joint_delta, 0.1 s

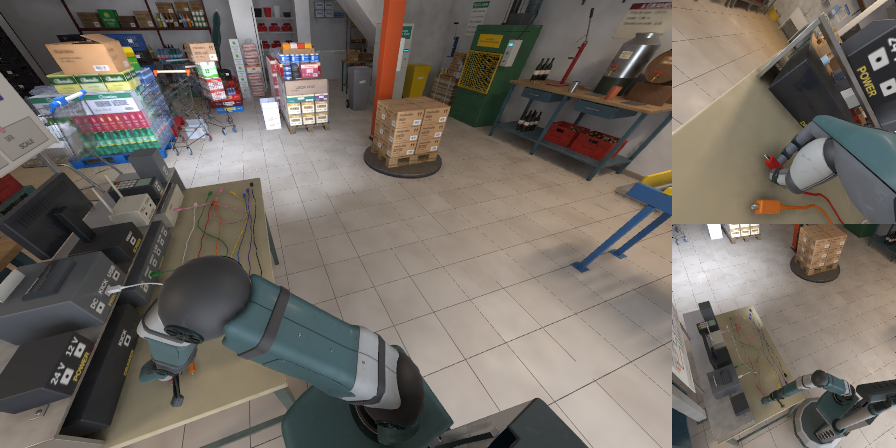R joints -53 42 110 -11 -19, 402 456 15, 19 -8 -98, 37 93 0, 0, tips 15 36 124, 16 59 125, 7 44 68. Torso joints 657. Base. Head -28 42. Camera 14 134 766, 66 -35 -67, -47 -88 0

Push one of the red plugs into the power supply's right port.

R508507485518587499t501506499i501496499m500500499
